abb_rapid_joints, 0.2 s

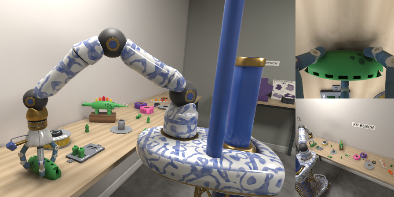R joints -33 53 -12 84 13 46 61, 550 225 31, 0 -1 -100, 71 -71 1, 80, tips 0 -51 146, 42 25 146, -39 23 146. Torso joints 589. Base. Camera 55 758 434, 19 -96 -20, -98 -21 6
MoveAbsJ [-32.9,52.7,-12.2,83.5,12.8,45.6,61.4], vmax, fine, tool0;
g_MoveTo 80.2;
Set_thumb [0.0,-50.5,146.3];
Set_index [42.0,24.6,146.4];
Set_middle [-39.0,22.6,146.5];
Set_torso [589.5];
Set_base [0.0,0.0,0.0];

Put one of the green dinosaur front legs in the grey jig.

MoveAbsJ [-33.2,48.9,-12.9,84.2,12.2,48.7,61.6], vmax, fine, tool0;
g_MoveTo 59.1;
Set_thumb [0.0,-38.2,146.3];
Set_index [31.8,18.4,146.4];
Set_middle [-28.8,16.4,146.5];
